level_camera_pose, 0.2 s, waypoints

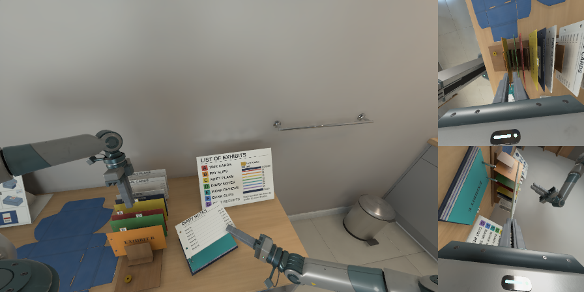R 43 686 369, -84 2 54, -10 -99 -12, 3. L -349 584 421, 11 96 -27, -15 28 95, 12. Base. Camera 852, 0 59 81, 100 0 0
R511671342416502554490401488003 L413646355511596473485528595012 B500500500

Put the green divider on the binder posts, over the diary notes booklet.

R513683342416506554489401494000 L408657356504598480484521596012
